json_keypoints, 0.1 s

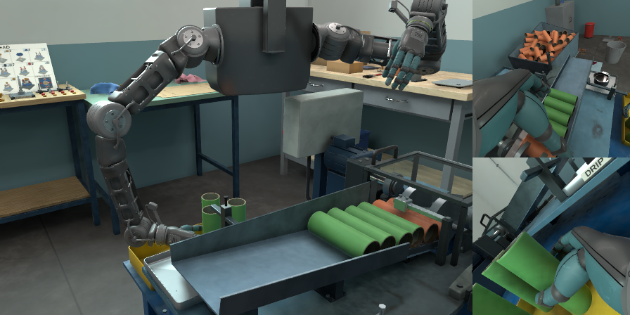R 194 -247 94, -26 95 -20, 97 26 -1, 69, tips 15 5 124, 21 89 125, 4 90 125, -12 90 121. L 411 185 579, -25 -32 -91, -84 54 4, 96, tips 15 12 123, 21 -106 124, 4 -106 125, -13 -107 122. Base. Camera 1273 -561 739, -88 33 -33, 35 94 -1
{"right": {"points": [224.6, -360.9, 118.3, 150.7, -259.0, 94.6, 237.1, -235.8, 93.9], "thumb": [15.0, 5.2, 124.5], "index": [21.0, 89.3, 125.5], "middle": [4.2, 90.1, 125.2], "ring": [-12.4, 89.7, 121.3]}, "left": {"points": [440.4, 223.0, 688.4, 361.9, 216.3, 580.9, 459.2, 153.3, 576.3], "thumb": [15.1, 12.1, 123.1], "index": [21.1, -105.7, 124.2], "middle": [4.0, -106.3, 125.3], "ring": [-12.5, -106.8, 121.6]}, "base": [0.0, 0.0, 0.000]}

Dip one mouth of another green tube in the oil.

{"right": {"points": [223.8, -355.0, 117.0, 149.9, -253.2, 93.1, 236.2, -230.0, 92.3], "thumb": [15.0, 4.3, 124.5], "index": [21.1, 88.8, 125.5], "middle": [4.2, 89.6, 125.2], "ring": [-12.5, 89.5, 121.3]}, "left": {"points": [440.5, 222.9, 688.4, 362.0, 216.1, 580.9, 459.3, 153.1, 576.4]}, "base": [-0.1, 0.0, 0.000]}
